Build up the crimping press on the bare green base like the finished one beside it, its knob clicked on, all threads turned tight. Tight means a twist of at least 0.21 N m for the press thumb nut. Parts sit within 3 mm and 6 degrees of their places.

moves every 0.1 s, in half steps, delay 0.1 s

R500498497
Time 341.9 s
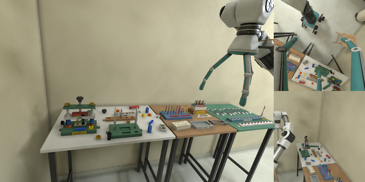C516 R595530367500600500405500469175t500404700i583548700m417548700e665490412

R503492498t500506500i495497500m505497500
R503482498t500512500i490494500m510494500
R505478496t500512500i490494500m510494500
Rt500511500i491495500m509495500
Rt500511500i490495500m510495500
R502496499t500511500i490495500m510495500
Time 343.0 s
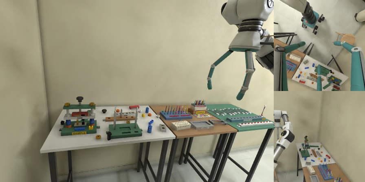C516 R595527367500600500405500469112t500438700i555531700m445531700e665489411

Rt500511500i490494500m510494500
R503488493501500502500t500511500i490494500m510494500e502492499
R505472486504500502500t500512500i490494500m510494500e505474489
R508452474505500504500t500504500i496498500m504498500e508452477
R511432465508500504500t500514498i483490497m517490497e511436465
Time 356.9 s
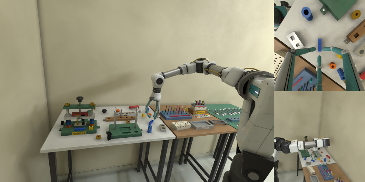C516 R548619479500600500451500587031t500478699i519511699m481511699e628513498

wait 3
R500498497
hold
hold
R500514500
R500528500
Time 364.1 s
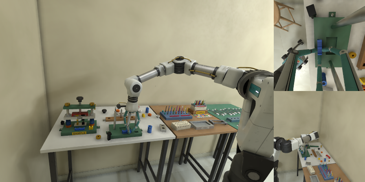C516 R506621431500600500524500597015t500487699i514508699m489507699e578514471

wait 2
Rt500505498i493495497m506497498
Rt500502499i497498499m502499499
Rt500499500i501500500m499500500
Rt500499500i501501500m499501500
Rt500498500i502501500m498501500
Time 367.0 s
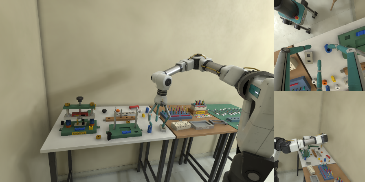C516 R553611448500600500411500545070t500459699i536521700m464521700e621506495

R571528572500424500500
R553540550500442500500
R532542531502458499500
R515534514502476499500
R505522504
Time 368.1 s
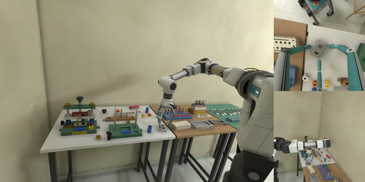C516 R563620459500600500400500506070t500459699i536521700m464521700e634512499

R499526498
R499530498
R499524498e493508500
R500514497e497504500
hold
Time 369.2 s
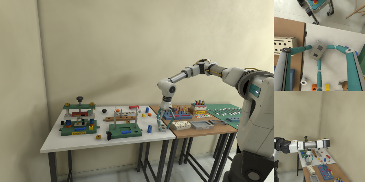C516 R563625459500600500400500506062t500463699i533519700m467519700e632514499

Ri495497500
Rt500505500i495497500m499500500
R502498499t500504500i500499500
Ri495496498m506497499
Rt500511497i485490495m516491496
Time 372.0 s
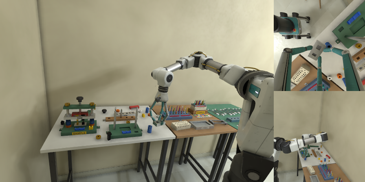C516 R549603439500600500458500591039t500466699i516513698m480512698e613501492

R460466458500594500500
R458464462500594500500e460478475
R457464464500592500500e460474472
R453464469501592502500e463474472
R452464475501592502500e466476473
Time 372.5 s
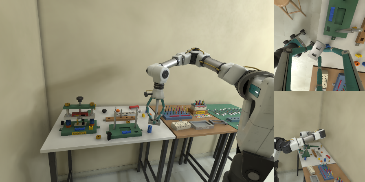C516 R540597432501600500520500598039t500466699i516513698m480512698e604496486

R452464481500592503500e469480473
R449464485498592501500e471478474
R450466489498592501500
R448466493500594500500
R447466499501594502500
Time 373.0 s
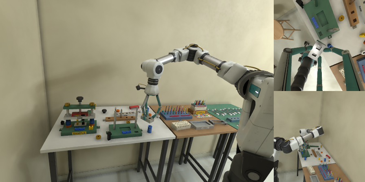C516 R530591430501600500574500567039t500466699i516513698m480512698e597491480

R447466501501592502500t500529492i498480496m500484497
R447466506501592502500e477482475
R448468510500592500500e479480474
R445468513500592500500
R444466515501592502500
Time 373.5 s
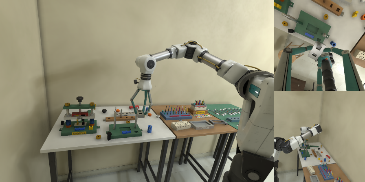C516 R519586432501600500600499509039t500466699i516513698m480512698e592487475

R443466517501592502500
R443466517501592502500
R441468518500592503500
R438476517501592502500
R441500518501592502500e464526481
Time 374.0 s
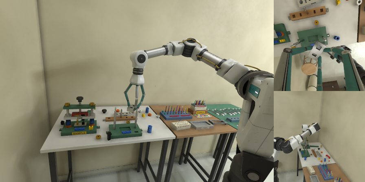C516 R507580436500600500586500448039t500466699i516513698m480512698e587485469

R446526514501592502500e461538484
R461556511501592502500e465556496
R476578508501588502500e471560501
R490604503501572502500e472566503
R496624501501550502500e475570503
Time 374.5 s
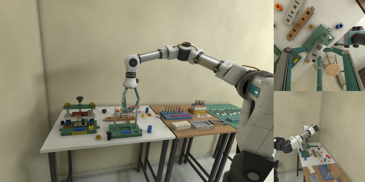C516 R499592438500600500541500409039t500466699i516513698m480512698e580494467

R500628497e477570502
R500620497e482576506
R502596496e485574506
R503572498
R500542497
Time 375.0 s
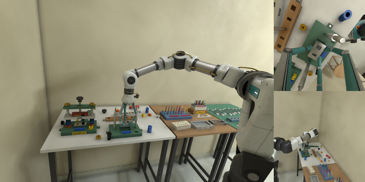C516 R499615439500600500530500405039t500466699i516513698m480512698e576508468

R502524496
hold
hold
R502496499500502500500
hold
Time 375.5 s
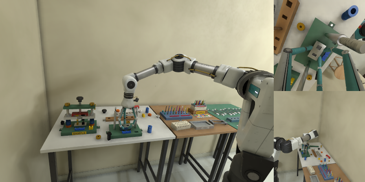C516 R499619439500600500530500405039t500466699i516513698m480512698e576510468

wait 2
R502496496
hold
R502496496500498500500
R502498496
R502498496
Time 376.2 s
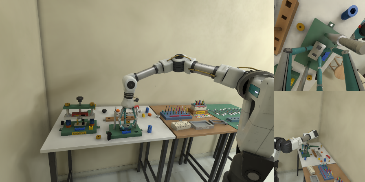C516 R499619438500600500530500405039t500466699i516513698m480512698e576511468

R502500496
R500500497
R500502497
R500504497
R502506499
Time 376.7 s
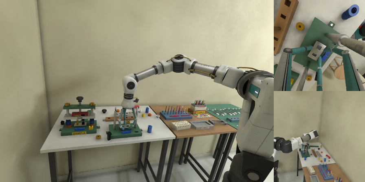C516 R499620438500600500530500405039t500466699i516513698m480513698e576512468

R503506498
hold
hold
hold
hold
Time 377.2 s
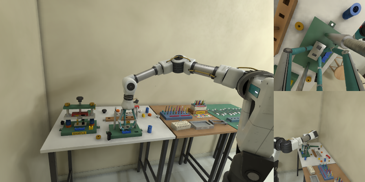C516 R499621438500600500530500405039t500466699i515513698m480513698e576512468

R502498499t500515497i498493499m501494499
Rt500500501i500500501m501500500
Rt500499500i501500500m499500500
Rt500498500i502500500m498500500
Rt500498499i503500499m497500500
Rt500498500i504500500m496500500
Rt500492500i515505501m487505501
Rt500492500i522507501m482507501
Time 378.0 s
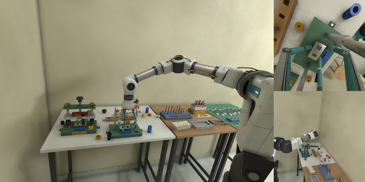C516 R499621438500600500530500405051t500461700i521516698m475516698e576512468

Rt500495500i519506501m486506501
Rt500501500i507502500m495502500
Rm501500500
Rt500502500i498499500
R502496496
hold
R500496497
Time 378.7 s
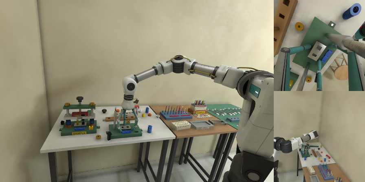C516 R499621438500600500530500405072t500458700i537521699m463521699e576512468

hold
hold
hold
R502474496
R502448496
R500414497
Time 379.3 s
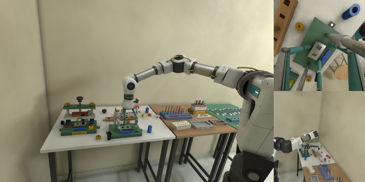C516 R499618438500600500530500405072t500458700i537521699m463521699e576511468

R500388497t500503500i498499500m502499500
R500366497502498499500t500508500i493496500m507496500
R500350500502492499500t500512500i490494500m510494500
R504344516502480499500t500512500i490494500m510494500
R508356539500464500500t500512500i490495500m510494500
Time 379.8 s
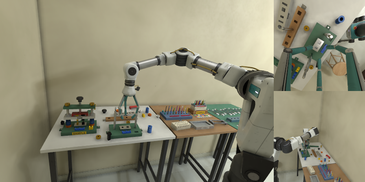C516 R499593439500600501534501406050t500470700i528516699m473516699e580498469

R513414577500450500500t500505500i491495500m504498500
R518478610500440500500t500505500i496498500m504498500
R524534633499432498500t500501500i500500501m501500500e542538551
R530560641500428500500t500507498i495497498m508495498
R544570636500424500500t500501500i499499500m502499500
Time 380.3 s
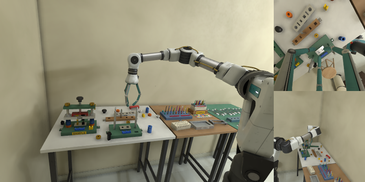C516 R503588460500600500568500426033t500478699i520512699m480512699e589499477

R557574631502422499500t500504499i494497499m505497499
R573576625502422499500t500497501i501501501m498501501
R586574616502424499500i501501501
R596572606501430502500m498501501
R601570595501436502500
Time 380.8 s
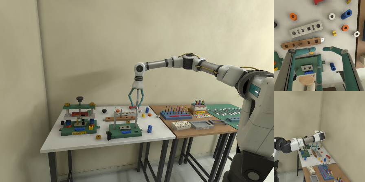C516 R517603485500600500595500470031t500478699i518511699m481511699e604508489

R594564583500446500500e579534542
R581560568500456500500e567530531
R556552546502472499500
R532544524502484499500
R514532509
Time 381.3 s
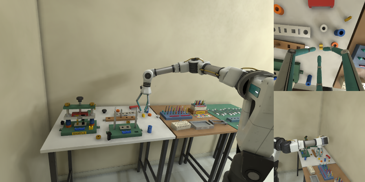C516 R531615498500600500600500497031t500478699i519511700m481511700e616514495

R506522501
hold
hold
hold
R500498497
hold
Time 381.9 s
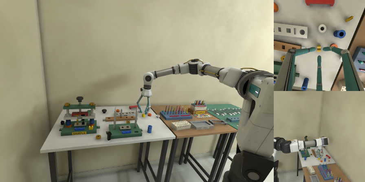C516 R532618499501600500600499499031t500478699i519511700m481511700e616515495

hold
R500516497500498500500
R499534498500496500500
R499540498
R500532500501496502500
R500518500
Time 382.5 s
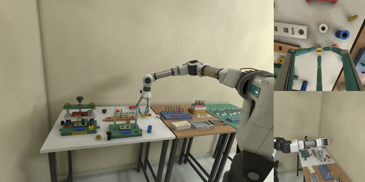C516 R531624499501600500600499500031t500478699i519511700m481511700e615518495

hold
hold
Rt500503500i498498500m503499500
Rt500505500i496497500m504498500
Rt500505500i496497500m504498500
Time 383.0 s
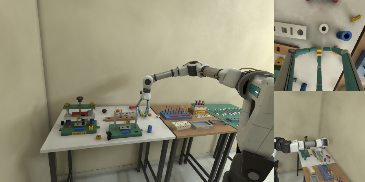C516 R531625499500600501600500501024t500482699i516509700m484510700e615519495

Rt500505500i495498500m504497500
Rt500505500i495498500m504497500
Rt500505500i495498500m504497500
Rt500502499i498498499m503499499
Rt500505498i493495497m508496497
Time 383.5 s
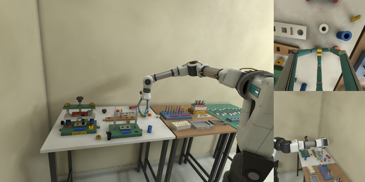C516 R531625499500600501600500501018t500485700i513508700m486508700e615519495

Rt500509496i487492494m513493494
Rt500510497
hold
Rt500509497i487492495m511493496
R500498497
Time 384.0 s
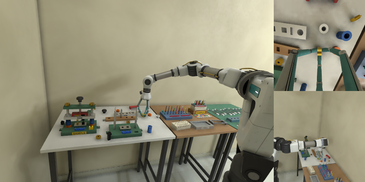C516 R531625499500600501600500501015t500486699i512507699m488507699e615519495

Rt500510497
Rm512493496
R502498496i487491495
hold
hold
